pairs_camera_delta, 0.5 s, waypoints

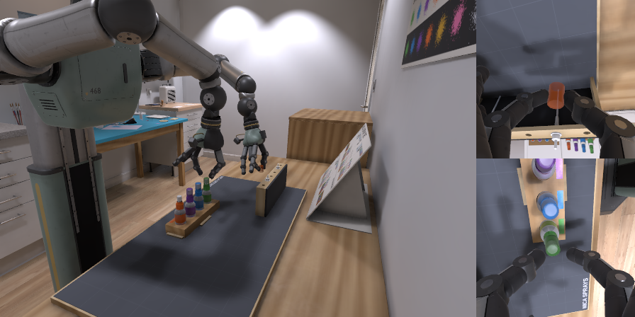R -101 43 858, -13 93 34, -91 -25 33, 23, tips 0 -21 145, 23 100 131, 0 20 146, -23 101 131. L 86 29 1050, 22 97 5, 64 -18 74, 13, tips 0 17 144, 23 -78 145, 0 -14 146, -23 -88 141. Base. Camera 440, 2 -96 -29

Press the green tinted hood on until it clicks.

R: position x=-19 y=-24 z=-62 rotation rx=-0.6 ry=+0.4 rz=-1.3 grip=+4 thumb thumb_x=+0 thumb_y=-2 thumb_z=+0 index index_x=+0 index_y=+3 index_z=-2 middle middle_x=+0 middle_y=+2 middle_z=+0 ring ring_x=+0 ring_y=+2 ring_z=-2 | L: position x=-82 y=+0 z=-112 rotation rx=+2.4 ry=+22.8 rz=+9.2 grip=-13 thumb thumb_x=+0 thumb_y=-7 thumb_z=-3 index index_x=+0 index_y=+0 index_z=+0 middle middle_x=+0 middle_y=+13 middle_z=-5 ring ring_x=+0 ring_y=-1 ring_z=-1 | base forward=+0 left=+0 turn_left=+0.0
